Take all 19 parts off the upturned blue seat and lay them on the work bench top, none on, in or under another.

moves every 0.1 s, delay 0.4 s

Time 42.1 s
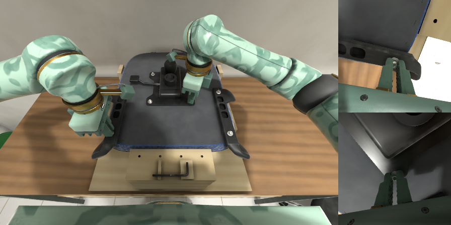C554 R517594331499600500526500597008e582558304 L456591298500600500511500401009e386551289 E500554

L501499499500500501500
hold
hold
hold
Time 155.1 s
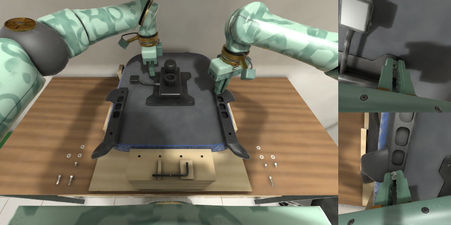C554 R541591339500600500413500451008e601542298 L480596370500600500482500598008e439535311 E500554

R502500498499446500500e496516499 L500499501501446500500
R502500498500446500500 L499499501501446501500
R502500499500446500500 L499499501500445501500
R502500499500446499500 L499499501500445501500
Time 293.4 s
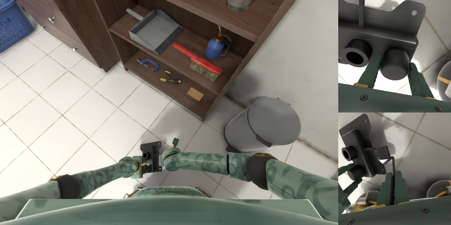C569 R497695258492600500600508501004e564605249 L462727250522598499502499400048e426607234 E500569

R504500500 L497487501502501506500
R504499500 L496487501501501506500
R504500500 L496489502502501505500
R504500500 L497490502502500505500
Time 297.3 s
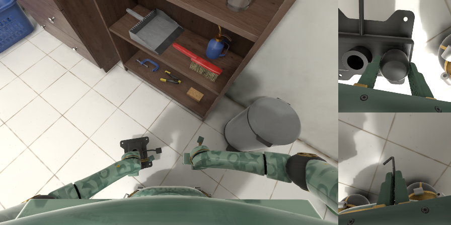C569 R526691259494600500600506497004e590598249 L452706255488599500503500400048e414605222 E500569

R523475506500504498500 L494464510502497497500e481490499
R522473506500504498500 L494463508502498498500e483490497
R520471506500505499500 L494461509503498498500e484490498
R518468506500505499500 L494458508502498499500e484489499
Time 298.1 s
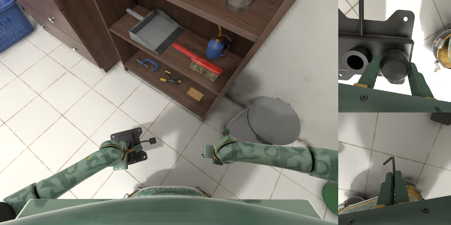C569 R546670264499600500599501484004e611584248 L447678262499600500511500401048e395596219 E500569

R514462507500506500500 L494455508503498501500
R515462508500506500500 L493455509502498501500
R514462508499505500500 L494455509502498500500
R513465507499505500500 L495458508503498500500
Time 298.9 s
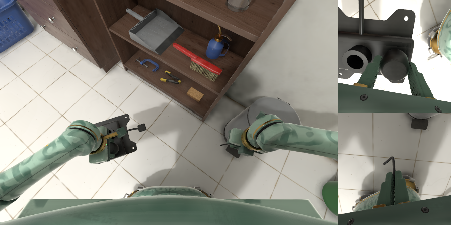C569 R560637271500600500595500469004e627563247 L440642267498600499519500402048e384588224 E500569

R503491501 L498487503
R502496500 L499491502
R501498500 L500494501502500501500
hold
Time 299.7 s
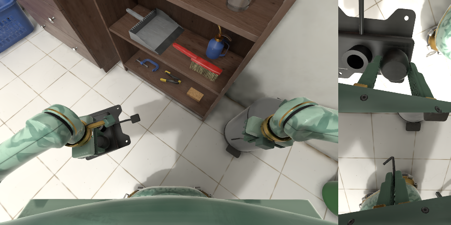C569 R566623273500600500593500463004e631553245 L438626271497600500522501402048e379582232 E500569

R500496499 L500492500e498493502
R500492499501501500500e499494498 L500488500e494485507
R500489500e499492497 L499485500e494480508
R500487500e499489496 L499482500e496479505
R500484499e498485495 L500479500e497477503
R500480499e498482495 L500476500e498475502
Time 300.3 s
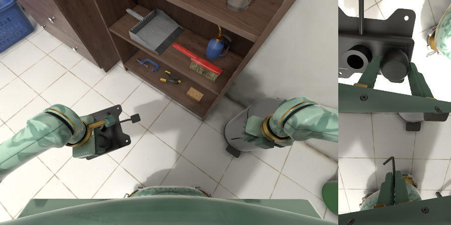C569 R566623274500600500593500463004e631553246 L438626271497600500522501402048e379582232 E500569

R500477499e498481495 L500474500503500501500e498473502
R500475499e499480494 L500471500e497471503
R501473499e499478494 L500468500e497470504
R501476499e499479495 L500471500e498473501
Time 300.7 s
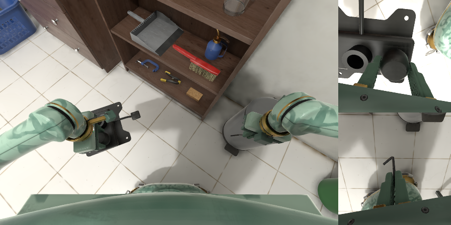C569 R566624278500600501592500462004e631554248 L438627275497600500522501402048e377579238 E500569

R500478500501500500500e498481495 L500474500e499475499
R500479499e498481495 L500475500e500476498
R500479499e498481495 L500475500503500500500e500476498
R500480499e498481496 L500476500e500477498
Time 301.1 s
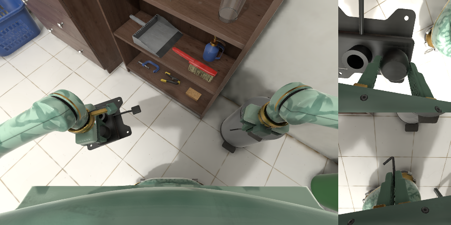C569 R566623283500600501593500462004e630555251 L438626280497600501522501402048e376577246 E500569

R501482500e498482496 L499477501e501478499
R500482500e498483496 L500478500e501478499
R500481499e497483496 L500477500e501478498
R500481499e498482495 L500477500e501478498
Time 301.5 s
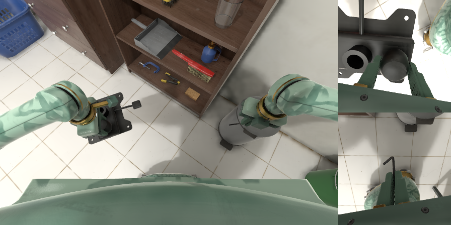C569 R566623289500600501593501462004e629555254 L438626286497600501522502402048e376576250 E500569

R500480499e498481495 L500476500e501477498
R501478499e498480495 L500474500e501476499
R501478499e498480496 L500474500e501476499
R500482499e497482496 L499477500e501478498
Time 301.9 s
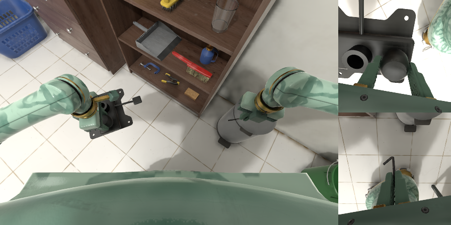C569 R566623294500600501593500462004e628556258 L438626291497600501522502402048e377575254 E500569

R500482500e497482496 L499478500e501479497
R500480499e498481496 L500477499e501478498
R500480499e498481496 L500476500e501477499
R500480499e498481496 L500475500e501477499
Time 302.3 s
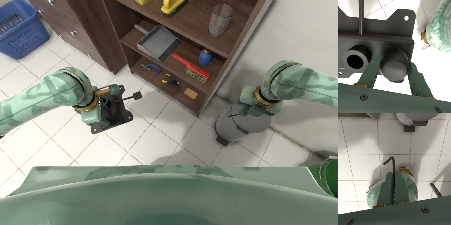C569 R566624299500600501593500462004e627557261 L438627296497600501522502402048e377574258 E500569

R500480499e498481496 L500476500e501477499
R501482499e498482496 L500478500e502479498
R501482499e498482496 L500477500e502479498
R500481499e498481497 L500476500e501478499
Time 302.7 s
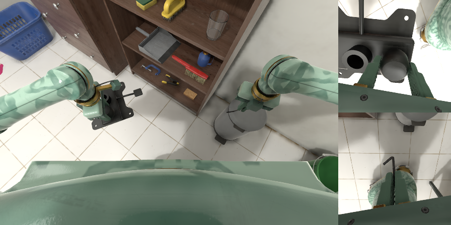C569 R566624303500600502593501462004e626557264 L438627300497600501522502402048e378574262 E500569

R500480499e498481497 L500476500e501478499
R500481499e498482497 L500477500e501478499
R500481499e498482497 L500477500e501478499
R500481499e498482497 L500477500e502478499
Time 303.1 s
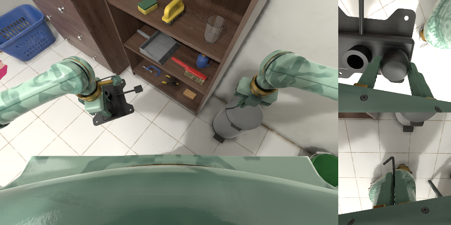C569 R566625308500600501593500462004e625558266 L438628304497600501522502402048e379573265 E500569

R501482499e498482497 L500477499e502479498
R501482499e498482497 L500478499e502479498
R500481499e498482497 L500477500e501478499
R500481499e497482498 L500477500e501478499
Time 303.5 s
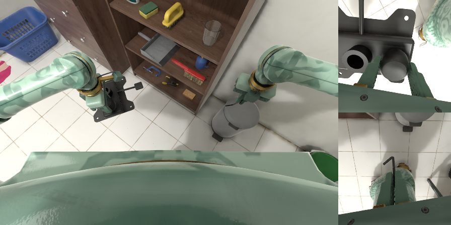C569 R566625311500600501593500462004e624558269 L438628308497600501522502402048e379573268 E500569

R500482499499500500500e498482498 L500477500e501478499
R500481499e498482498 L500477500e502478499
R501480499e498481497 L500476500e501478499
R501480500e499481497 L500476499e501477500
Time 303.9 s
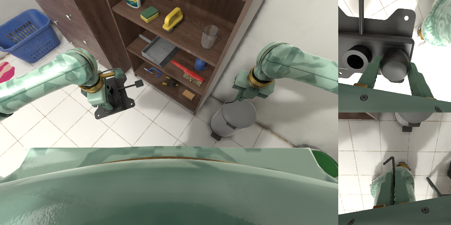C569 R566625315500600502593500462004e624559271 L438628312497600501522502402048e380572270 E500569

R500481499e498481497 L500476500501500501500e501478500
R500481499e498481497 L500477500e502478500
R500481500e498480497 L500477500e501476499
R500481499e498480497 L500477500e500476498
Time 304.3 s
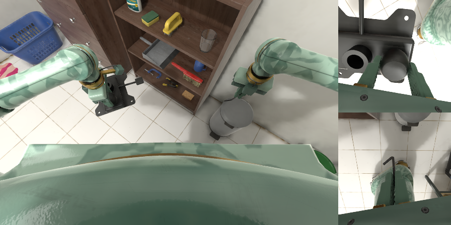C569 R566626318500600500593500462004e623559273 L438629315497600501522502402048e380571273 E500569

R501482499e498481497 L500477500e501477498
R501485499e498483497 L500481499e500479498
R500488499e499487498 L500485499e500483499
R500492499e499492499 L500487500e500490500
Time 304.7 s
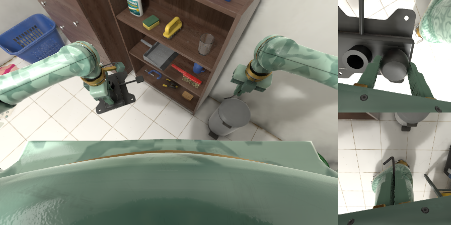C569 R566626321500600500593500462004e621559275 L438629318497600500522501402048e381571275 E500569

R500495499e500496500 L500490501e500493501
L501493500502500500500e499496501
Le499497501
hold
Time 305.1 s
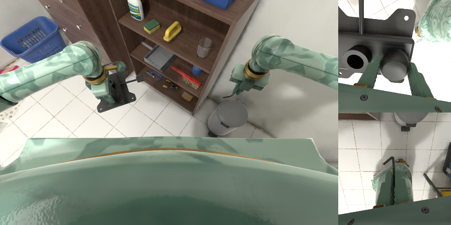C569 R566628323500600501593500462004e621560277 L438631320497600500522501402048e382570277 E500569

hold
hold
E500496
E500480
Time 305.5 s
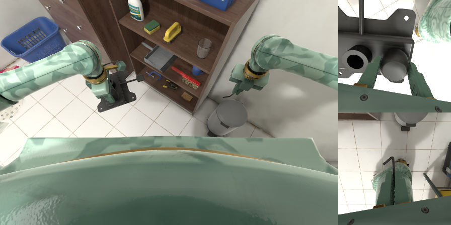C569 R566628323500600500593500462004e620560277 L438631320497600500522500402048e382570277 E500569

E500457
E500443
E500450
hold
hold
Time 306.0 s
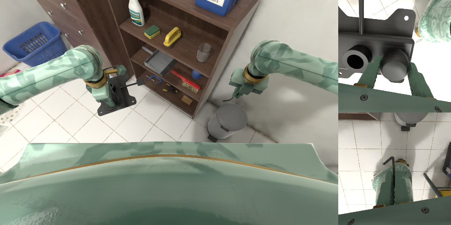C566 R566629323500600501593500462004e621561276 L438632319497600500522500402048e382571277 E500566

hold
hold
hold
hold
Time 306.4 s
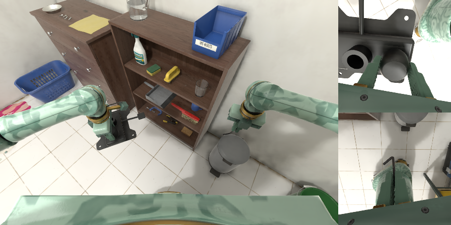C555 R566632319500600501593500462004e621564273 L438635316497600500522501402048e382573273 E500555

hold
B499500498
B497502491
B495504480
B492506470
B490509461
B487511452
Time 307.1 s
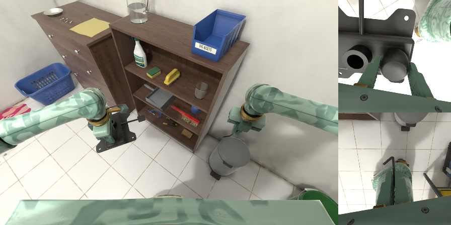C554 R566632319500600500593500462004e621564273 L438635316497600500522500402048e382574273 E500554

B485512443
B484514437
B482516431
B481516427
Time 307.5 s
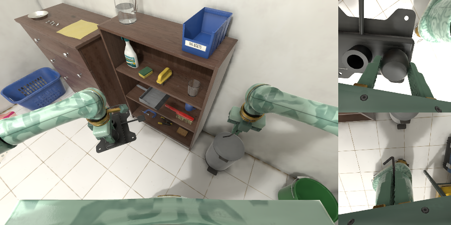C554 R565632319500600500593500462004e620564273 L438635316497600500522500402048e381574273 E500554

B481517424
B480518422
B480518421
B480517423
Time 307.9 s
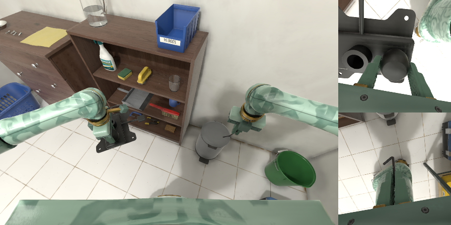C554 R565632319500600500593500462004e620564272 L438635316497600500522500402048e381574273 E500554

L499495500502500501500 B481516426
B482516429
B483515435
L500496500 B484513440
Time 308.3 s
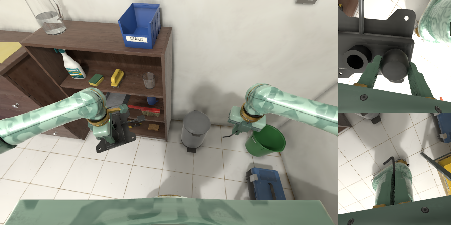C554 R566632319500600501593500462004e621564273 L438635316497600500522501402048e382574273 E500554

B486512447
B488510456
B491508464
B493505474
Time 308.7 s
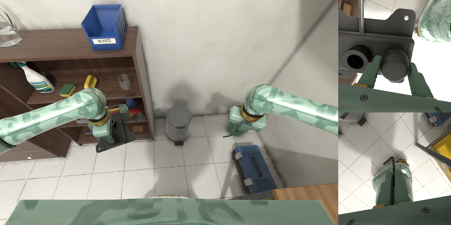C554 R566632319500600501593500462004e621564273 L438635316497600500522501402048e381574273 E500554

B496503485
B499501494
B500500496
B500499491
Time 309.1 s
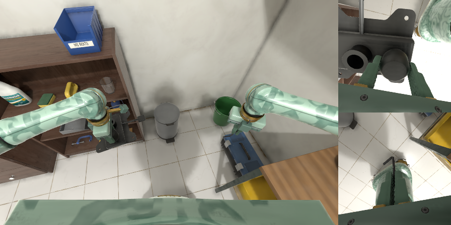C554 R566632319500600501593500462004e621564273 L438635316497600500522501402048e382574274 E500554

B500499484
B501499478
B501499471
B501499465
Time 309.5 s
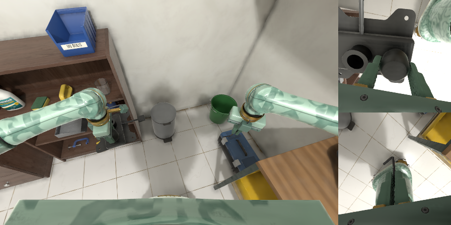C554 R566632319500600501593500462004e621564273 L438635316497600500522501402048e382574273 E500554

B501498460
B502498455
B502497449
B502497444
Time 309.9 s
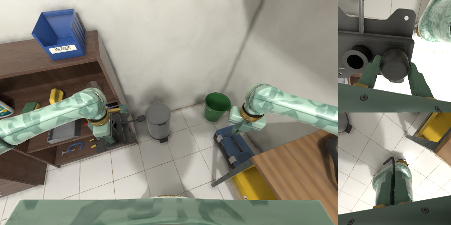C554 R566632319500600501593500462004e621564273 L438635316497600500522501402048e382574273 E500554

B501497440
B501497435
B502497432
B503497428
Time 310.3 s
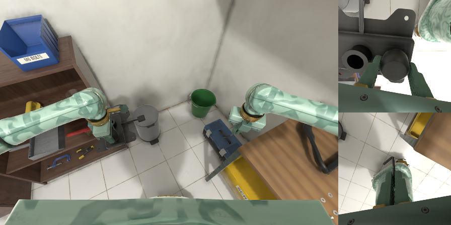C554 R566632319500600501593500462004e621564273 L438635316497600500522501402048e382574273 E500554

B503496426
B502496422
B502496420
B502496418
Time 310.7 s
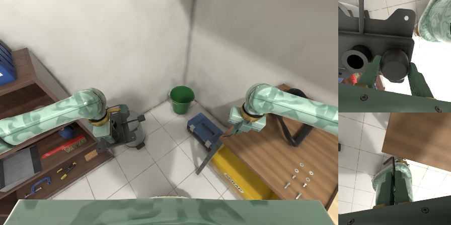C554 R566632319500600501593500462004e621564273 L438635316497600500522501402048e382574274 E500554

B502496417
B503496418
B503496418
B502496418
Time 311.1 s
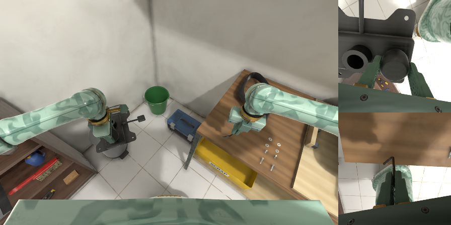C554 R566632319500600500593500462004e621564273 L438635316497600500522501402048e382574273 E500554

B502496417
B503496419
B503496421
B502496423
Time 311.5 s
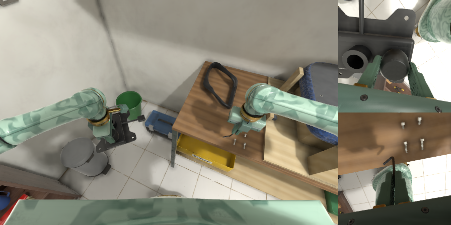C554 R566632319500600501593500462004e621564272 L438635316497600500522500402048e382574273 E500554

B502496426
B502496430
B502497433
B502497438
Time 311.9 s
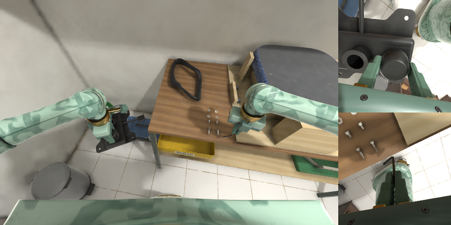C554 R566632319500600501593500462004e621564273 L438635316497600500522501402048e382574273 E500554

L499495500501500501500 B502497442
B501498446
B501498452
L500495499503500500500 B502498456
